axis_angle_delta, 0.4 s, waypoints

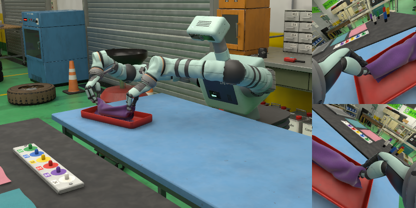R 723 -182 64, -3 34 -94, 98 20 4, 0, tips 13 33 105, 19 42 106, 4 31 101. L 684 2 64, 11 -33 -94, -98 -21 -4, 0, tips 12 -30 105, 18 -41 105, 3 -39 106. Base. Camera 1598 1301 495, -61 -75 -25, -77 63 -3

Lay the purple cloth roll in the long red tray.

right position: -2.8 -0.6 -2.9; rotation: 0.36 0.87 0.34 0.5; thumb: 0.5 3.5 -2.1; index: -0.5 -2.6 -1.5; middle: 0.0 -0.4 -0.3
left position: -2.7 -0.5 -3.0; rotation: 0.25 0.94 -0.24 0.4; thumb: 0.6 -3.9 -2.2; index: -0.4 2.4 -1.5; middle: 0.1 1.2 -0.8
base: 0.0 0.0 0.0
